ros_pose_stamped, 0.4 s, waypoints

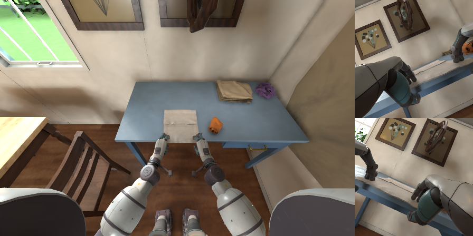R 463 -123 801, 65 21 -73, 74 0 67, 38, tips 21 29 153, 30 87 155, 6 89 155. L 466 71 802, 65 -21 -73, -74 1 -67, 38, tips 21 -29 153, 30 -87 155, 6 -88 155. Base. Head 0 52. Camera 97 0 1544, 62 0 -79, 0 -100 0
right_pose: {position: {x: 0.4631, y: -0.1232, z: 0.8011}, orientation: {x: 0.631, y: 0.682, z: 0.321, w: 0.183}}
right_gripper: {position: 0.0385}
right_thumb: {thumb_x: 0.0215, thumb_y: 0.0291, thumb_z: 0.1532}
right_index: {index_x: 0.0299, index_y: 0.0870, index_z: 0.1547}
right_middle: {middle_x: 0.0058, middle_y: 0.0890, middle_z: 0.1546}
left_pose: {position: {x: 0.4662, y: 0.0707, z: 0.8018}, orientation: {x: -0.627, y: 0.686, z: -0.319, w: 0.183}}
left_gripper: {position: 0.0384}
left_thumb: {thumb_x: 0.0213, thumb_y: -0.0288, thumb_z: 0.1532}
left_index: {index_x: 0.0300, index_y: -0.0867, index_z: 0.1546}
left_middle: {middle_x: 0.0060, middle_y: -0.0885, middle_z: 0.1550}
base: {forward: 0.0000, left: 0.0000, turn_left: 0.000}
head: {pan: 0.001, tilt: 0.908}

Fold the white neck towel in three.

right_pose: {position: {x: 0.4635, y: -0.1232, z: 0.7998}, orientation: {x: 0.626, y: 0.679, z: 0.330, w: 0.194}}
right_gripper: {position: 0.0290}
right_thumb: {thumb_x: 0.0214, thumb_y: 0.0340, thumb_z: 0.1527}
right_index: {index_x: 0.0299, index_y: 0.0836, index_z: 0.1540}
right_middle: {middle_x: 0.0059, middle_y: 0.0863, middle_z: 0.1542}
left_pose: {position: {x: 0.4667, y: 0.0717, z: 0.8003}, orientation: {x: -0.623, y: 0.682, z: -0.331, w: 0.194}}
left_gripper: {position: 0.0315}
left_thumb: {thumb_x: 0.0213, thumb_y: -0.0318, thumb_z: 0.1527}
left_index: {index_x: 0.0300, index_y: -0.0847, index_z: 0.1541}
left_middle: {middle_x: 0.0060, middle_y: -0.0863, middle_z: 0.1546}
head: {pan: 0.003, tilt: 0.909}
